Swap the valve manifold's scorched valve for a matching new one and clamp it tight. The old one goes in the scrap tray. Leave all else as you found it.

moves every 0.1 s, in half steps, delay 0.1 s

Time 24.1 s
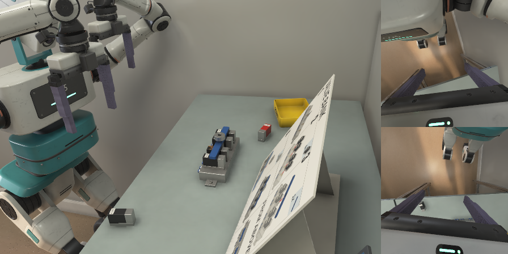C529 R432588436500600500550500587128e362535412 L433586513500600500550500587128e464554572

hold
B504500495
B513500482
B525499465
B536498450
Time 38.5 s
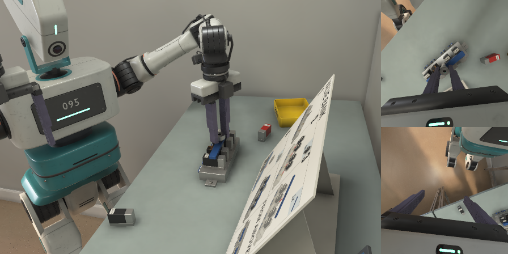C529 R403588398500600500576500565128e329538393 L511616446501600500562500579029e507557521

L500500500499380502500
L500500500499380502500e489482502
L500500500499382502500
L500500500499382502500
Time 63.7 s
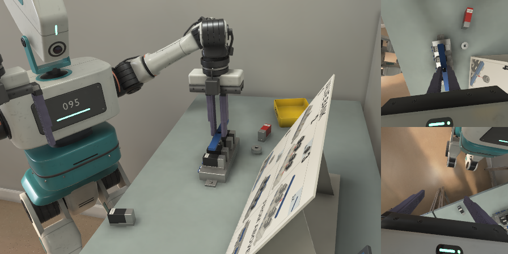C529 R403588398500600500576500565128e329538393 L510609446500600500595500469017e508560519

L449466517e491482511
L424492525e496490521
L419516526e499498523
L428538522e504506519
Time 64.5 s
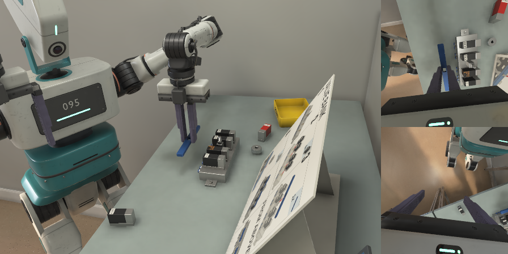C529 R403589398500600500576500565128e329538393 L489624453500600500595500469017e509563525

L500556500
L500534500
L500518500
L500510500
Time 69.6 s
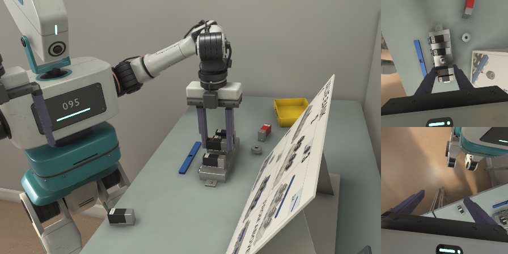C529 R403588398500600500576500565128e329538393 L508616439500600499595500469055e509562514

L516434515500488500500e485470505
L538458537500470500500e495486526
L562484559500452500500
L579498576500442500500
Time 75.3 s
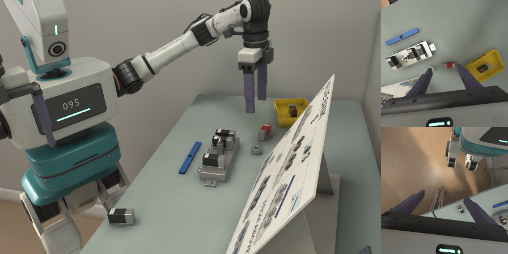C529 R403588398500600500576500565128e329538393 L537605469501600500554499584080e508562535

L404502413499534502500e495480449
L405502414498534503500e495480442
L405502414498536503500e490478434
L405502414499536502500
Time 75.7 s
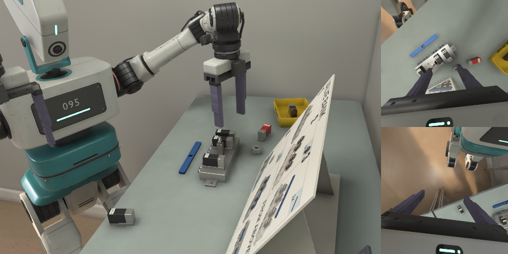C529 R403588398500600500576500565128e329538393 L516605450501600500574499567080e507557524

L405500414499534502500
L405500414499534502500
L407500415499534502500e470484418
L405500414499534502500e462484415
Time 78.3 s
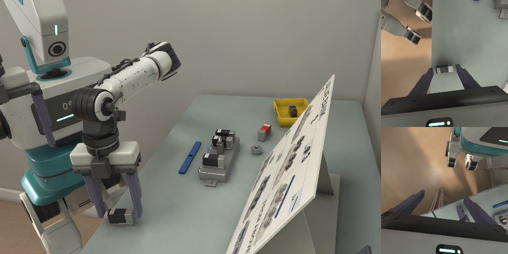C529 R403589398500600500576500565128e329538393 L451630391500600500600500492074e476564462

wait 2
L500500500
L500500500500500500460
L500500500500500500460
L500500500500500500460
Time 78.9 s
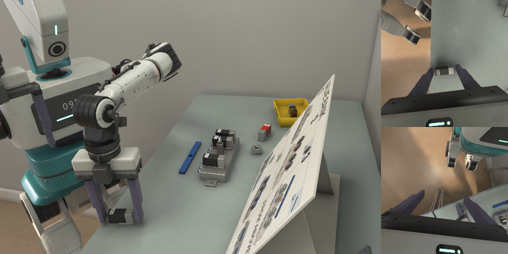C529 R403588398500600500576500565128e329538393 L451631391500600500600500492074e477564462

hold
L500500500500500500460
L500500500500500500460
L500500500500500500490
L500500500500500500490
L500500500500500500490
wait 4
L500480500
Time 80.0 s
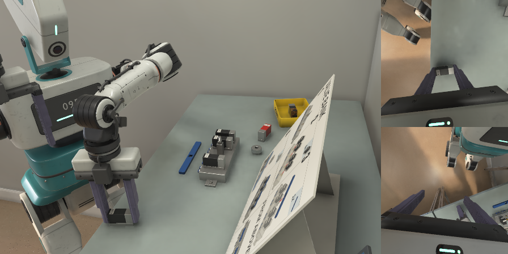C529 R403588398500600500576500565128e329538393 L451631391500600500600500492055e477564462

L500462500
L500454500
L500454500
L502430501
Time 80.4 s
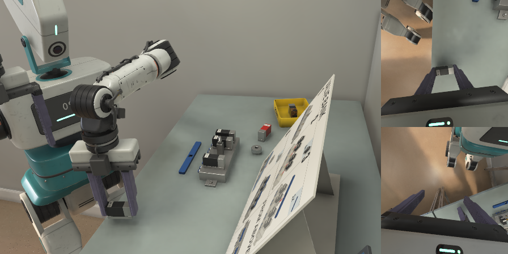C529 R403588398500600500576500565128e329538393 L451625391500600500600500492055e475562462

L506410506e475464505
L525416521500502500500e494462520
L547438538500506500500e526470536
L572466559500508500500e562482555
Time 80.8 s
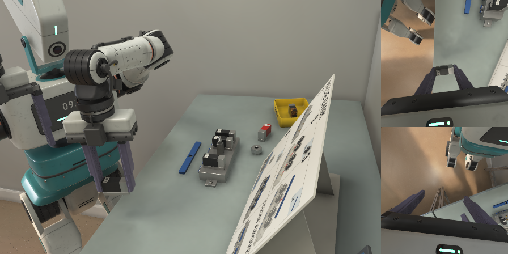C529 R402589398500600500576500565128e329538393 L454607394500600500600500491055e475554467

L586488573502510501500e580492571
L593498580502510501500e580498579
L596500580503510499500e571504582
L596500580501512498500e562508581
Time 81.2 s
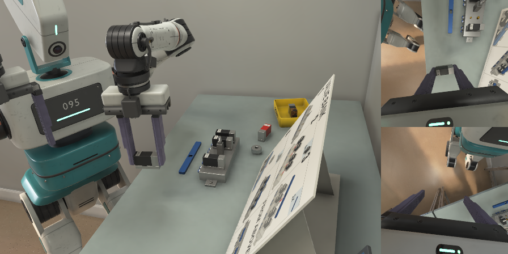C529 R403588398500600500576500565128e329538393 L471604408500600499599500484055e488552480

L594500578503512499500e555512581
L593500580502510501500e548516579
L594502578502510501500e541518577
L587506571501510498500e533520570
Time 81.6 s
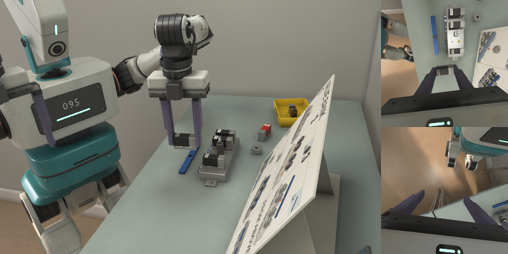C529 R403588398500600500576500565128e329538393 L491604425500600500597500476055e501555498

L574514563501508498500e526520560
L549538542
L525556521501502498500
L509540508
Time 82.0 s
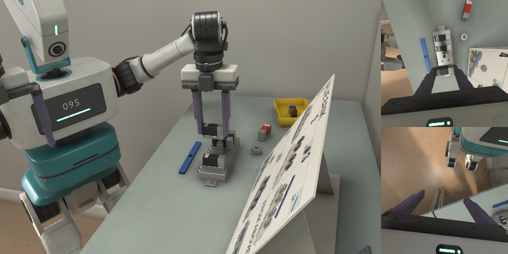C529 R403588398500600500576500565128e329538393 L508610439500600500595500470055e508562512

L502512501
hold
hold
L500500500
hold
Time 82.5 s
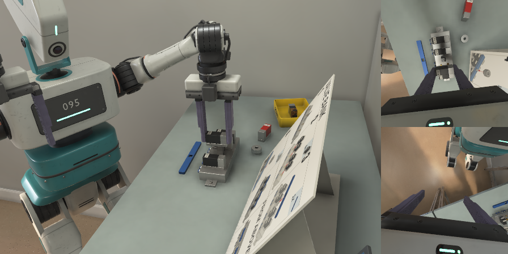C529 R403588398500600500576500565128e329538393 L508613439500600500595500470055e509563513

hold
L500508500
L500518500
L501530498
L499538497
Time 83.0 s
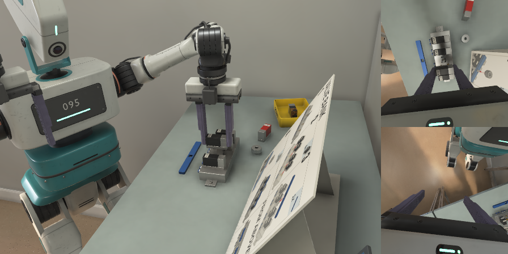C529 R403588398500600500576500565128e329538393 L508616439500600500595500470055e509564513

L498534499
L500524500
L500516500
L500516500
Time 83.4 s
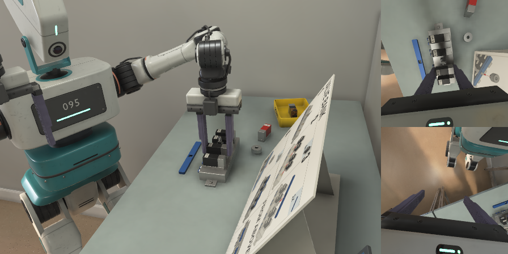C529 R403588398500600500576500565128e329538393 L508623439500600500595500470055e510567513

L500512500
L500508500
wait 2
L500504500500500500517
hold
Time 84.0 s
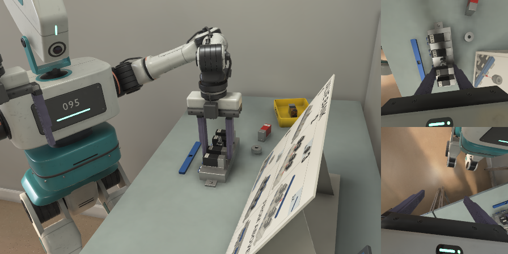C529 R402588398500600500576500565128e329538393 L508625439500600500595500470055e511568514

hold
hold
hold
hold
L500498500
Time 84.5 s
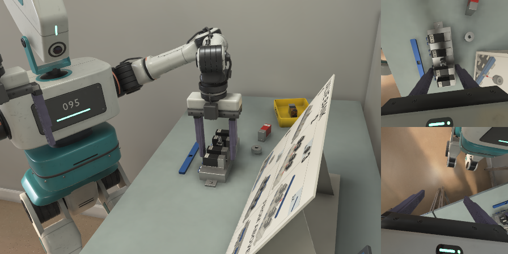C529 R403588398500600500576500565128e329538393 L508625439500600500595500470072e511568514

L500490500e496488499
L500480500
L500468500
L500462500500500500470
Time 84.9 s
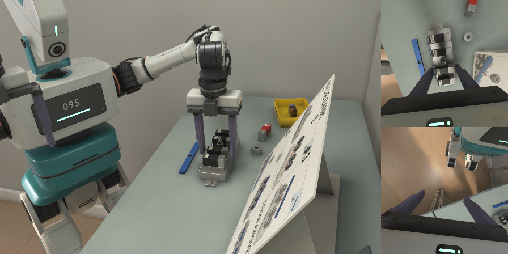C529 R402588398500600500576500565128e329538393 L508622439500600500595500470072e510566514

L496454502
L490448508
L471442522
L451444535e490472522
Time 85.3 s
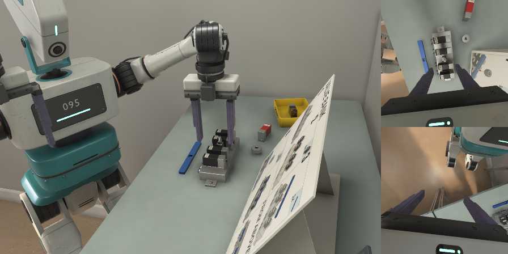C529 R403588398500600500576500565128e329538393 L507612440500600500595500470072e509563513

L434470546502502501500e496482536
L428506551e502498542
L441546543501500503500
L461572530
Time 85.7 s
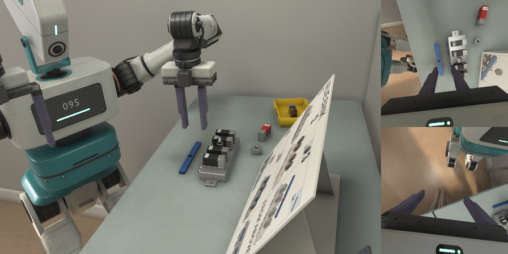C529 R402589398500600500576500565128e329538393 L493608450501600500595499469042e508559520

L481568514
L492550505
L498526499
L500508500
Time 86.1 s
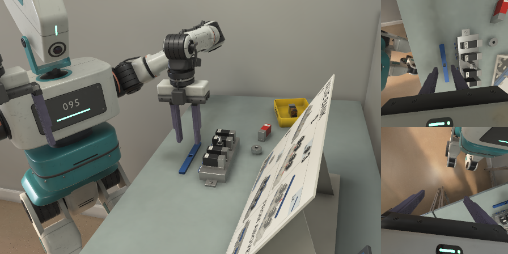C529 R403588398500600500576500565128e329538393 L489621453500600500595500469042e510565524

hold
hold
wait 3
L501526498
L501550498e504512501
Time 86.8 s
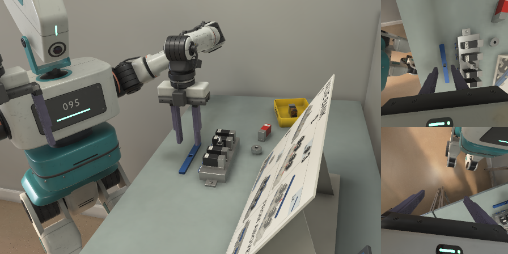C529 R403588398500600500576500565128e329538393 L489622453500600500595500469042e510565524

L501558498
L498552499
L498534499
L500512500
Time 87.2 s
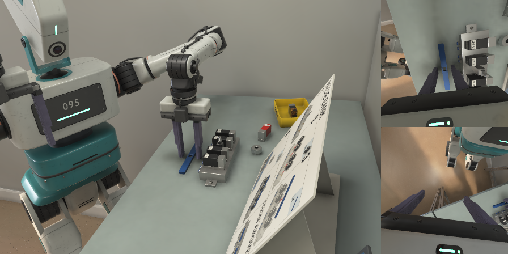C529 R403588398500600500576500565128e329538393 L489633453500600500595500469042e512569524

hold
L500500500500500500460
L500500500500500500460
L500500500500500500460
L499500502500500500470
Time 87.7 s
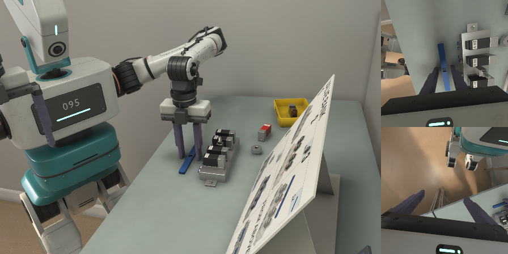C529 R403588398500600500576500565128e329538393 L489634452500600500595500469030e512569524

hold
hold
hold
hold
L501480498
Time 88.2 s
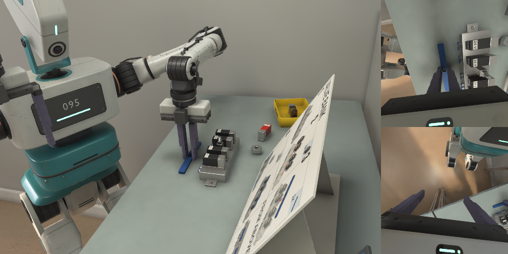C529 R403588398500600500576500565128e329538393 L489634453500600500595500469017e512569524

L501462498
L500456500
L500454500
L501432498
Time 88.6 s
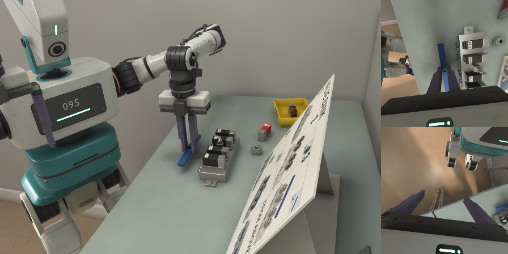C529 R403588398500600500576500565128e329538393 L489625452500600500595500469017e511567524

L507412497e486462493
L530416491e485464490
L554438483
L577468477
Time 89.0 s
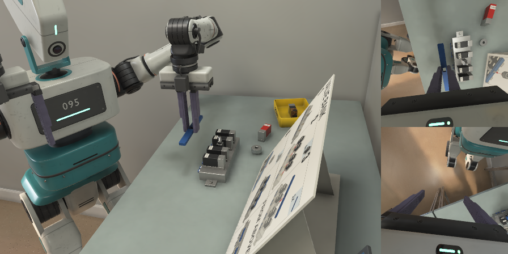C529 R402589398500600500576500565128e329538393 L495608450499600500595501469017e508560522

L588490471
L569512478
L542524487
L520518494
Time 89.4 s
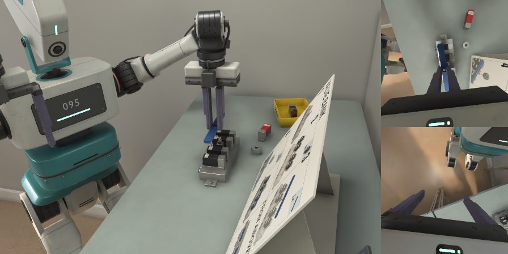C529 R403588398500600500576500565128e329538393 L509608446499600500595501469017e509562518

hold
hold
hold
hold
hold
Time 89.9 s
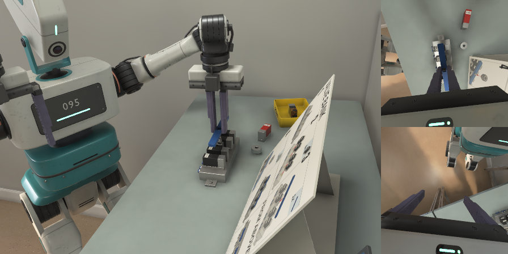C529 R403588398500600500576500565128e329538393 L511610446500600500595500469017e509563518

hold
L498514499
L498526499
L500526500
L500520500e501502503
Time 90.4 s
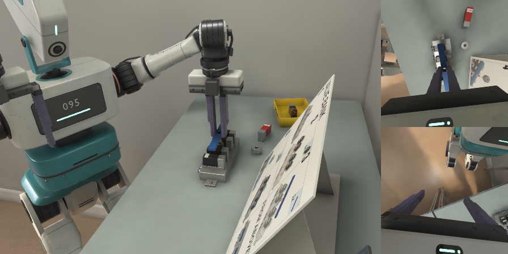C529 R403588398500600500576500565128e329538393 L510614446500600500595500469017e510565519

L500516500
L500514500
L500516500
L500516500
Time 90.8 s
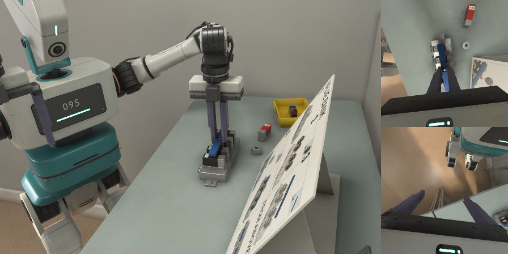C529 R403588398500600500576500565128e329538393 L510617446500600500595500469017e510565519

L500512500
L500506500
L500504500
hold
hold
L500504500500500500519
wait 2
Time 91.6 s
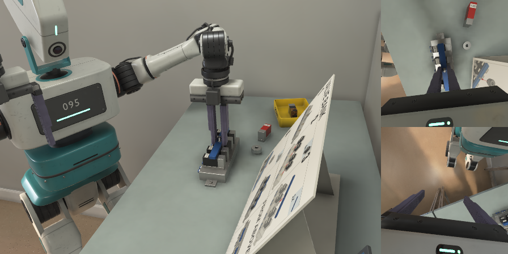C529 R402588398500600500576500565128e329538393 L510619446500600500595500469017e511566519

hold
hold
hold
L500494500
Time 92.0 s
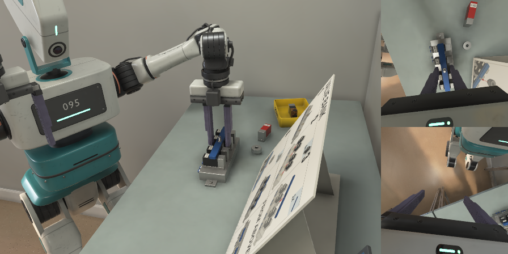C529 R403588398500600500576500565128e329538393 L510619446500600500595500469036e511566520

L500486500
L500476500
L500468500
L503456499500494500514
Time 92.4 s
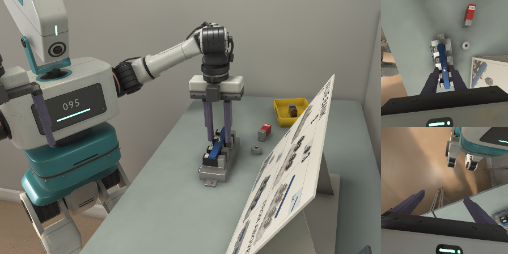C529 R403588398500600500576500565128e329538393 L510616446500600500595500469036e510565519

L508442503500486500500
L522450507500464500500e489474495
L540476512502434501500e493482503
L556494517502412501500e497492508
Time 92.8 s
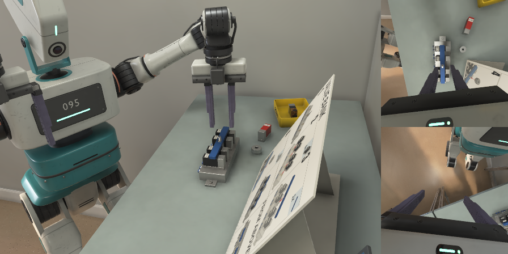C529 R402588398500600500576500565128e329538393 L515605447500600500600500497050e508560518

L565500518501400498500e499498509
L566500519501394498500e498498506
L566502519501392498500e498496503
L558522517500404500500
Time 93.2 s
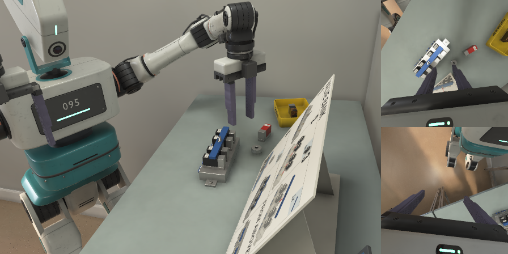C529 R403588398500600500576500565128e329538393 L529605451500600501572500569050e508560519

L546552513498426499500
L529570510501452498500
L514568504501476498500
L504548501
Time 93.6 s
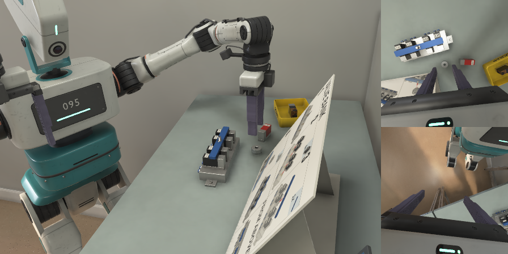C529 R403588398500600500576500565128e329538393 L536616453500600501541499591050e510564521

L502522501
hold
hold
hold
hold
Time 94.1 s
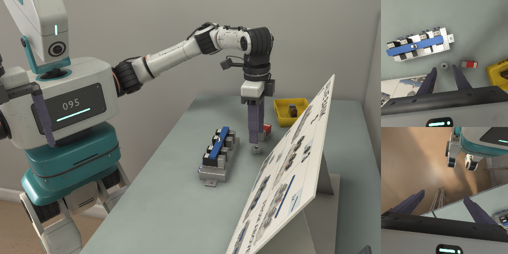C529 R403588398500600500576500565128e329538393 L537621453500600501540499592050e511566523

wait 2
L501524498
L501548498e505514508
L501560498499500502500e505516508
L501552498
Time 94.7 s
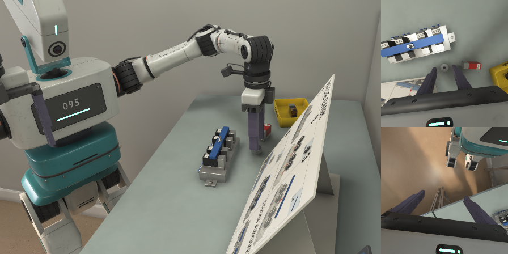C529 R403588398500600500576500565128e329538393 L537628453500600501540499592050e511568523

L500530500
L500510500
hold
L500500500500500500460
L500500500500500500460
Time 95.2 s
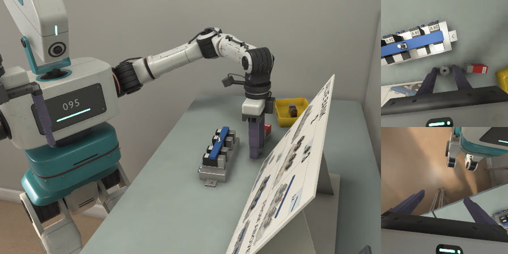C529 R403588398500600500576500565128e329538393 L537633453500600500540500592050e512570524

L500500500500500500460
hold
L500500500500500500460
L500500500500500500490
L500500500500500500490
